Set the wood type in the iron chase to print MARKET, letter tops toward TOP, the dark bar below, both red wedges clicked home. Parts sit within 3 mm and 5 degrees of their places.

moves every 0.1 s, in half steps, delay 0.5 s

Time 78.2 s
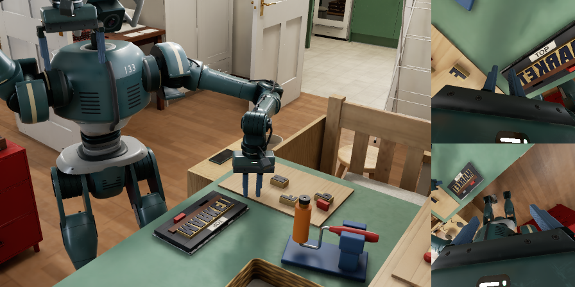C526 R422581506500600500412500452110e351550513 L532680528499600500400499492024e544633600

L603508518502460499500
L587510514500466497500
L568514514499472498500
L542518507499484498500
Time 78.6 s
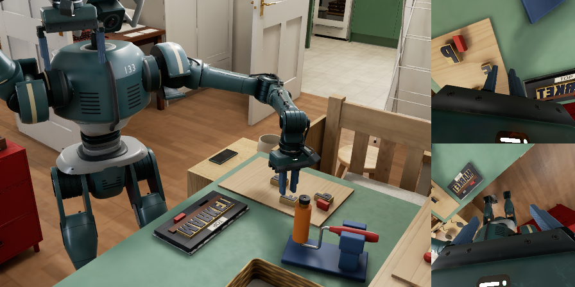C526 R422581506500600500412500452110e351550513 L558681533500600500410499457024e545629607

L521520503502492499500
L507516499
L502508499
hold
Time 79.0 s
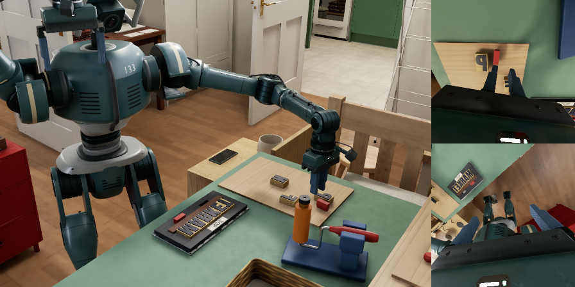C526 R422581506500600500412500452110e351550513 L577682537500600500424500435024e545629604

hold
L496516501
L494530502498502501500
L496534501
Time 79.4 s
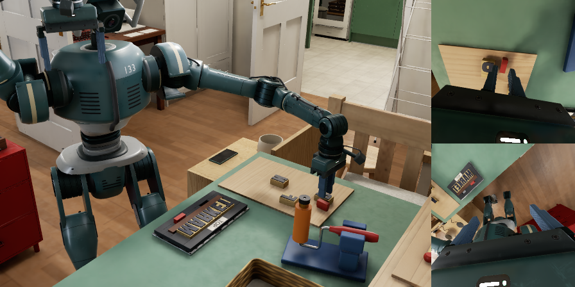C526 R422581506500600500412500452110e351550513 L583686539500600500430500429024e544630602

L498526501
L500516500
L500508500
hold
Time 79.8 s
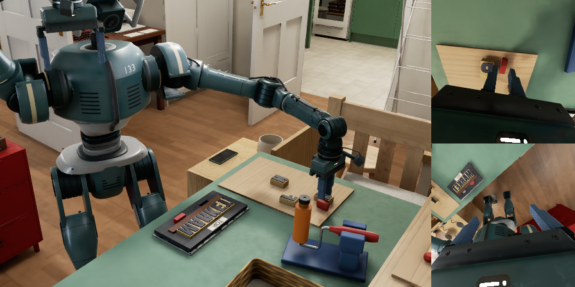C526 R422581506500600500412500452110e351550513 L583687538500600500430500429024e544631602

hold
hold
L500500500500500500476
hold
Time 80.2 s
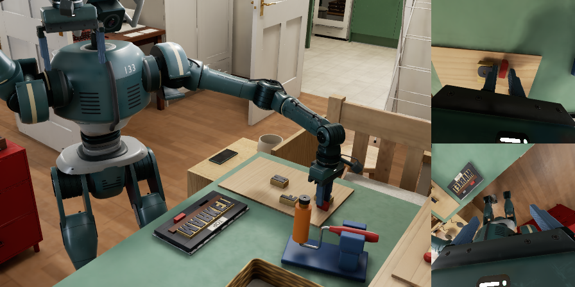C526 R422581506500600500412500452110e351550513 L582693539500600500429500430024e544633603

hold
hold
L500488500
L500470500
L492454499499504498500
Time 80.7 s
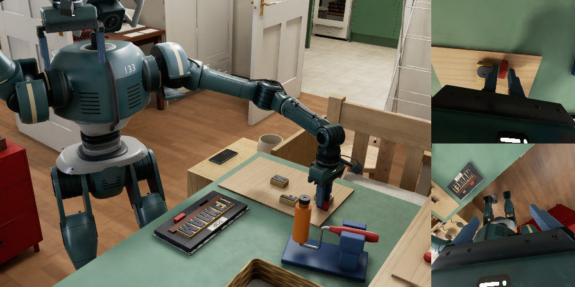C526 R422581506500600500412500452110e351550513 L582693539500600500429500430018e544633603

L474448500500512500500
L447452502500526500500
L414460503500542500500e503482539
L392474504500552500500e502484537
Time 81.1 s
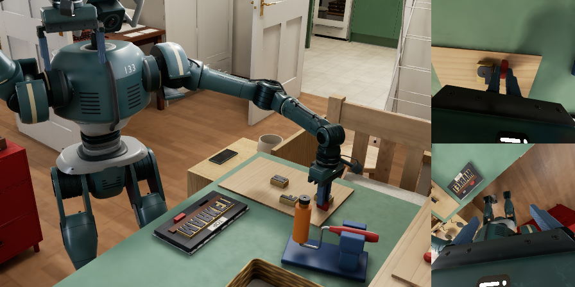C526 R422581506500600500412500452110e351550513 L582692539499600500429500430013e544633603

L380484503501556502500e500492531
L376494504501558502500e500496518
L376498504501558502500
L376500504501560502500
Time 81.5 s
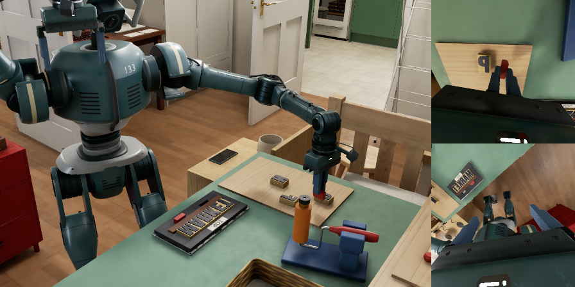C526 R422581506500600500412500452110e351550513 L578683539500600499425500434013e545630607

L376502504501560502500
L378504503500558500500
L378504503500558500500
L380508503501558502500
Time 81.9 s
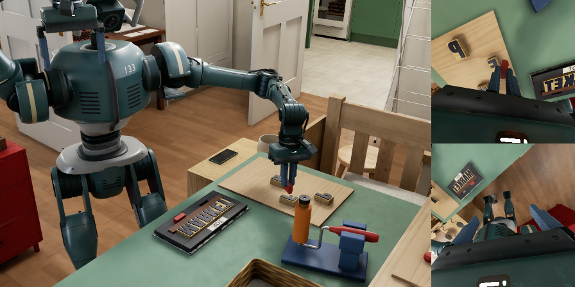C526 R422581506500600500412500452110e351550513 L555678539501600499405500468013e545627613

L390514502501552502500
L409522503500544500500
L427528503498534501500e491516461
L452530501500522503500e494514477
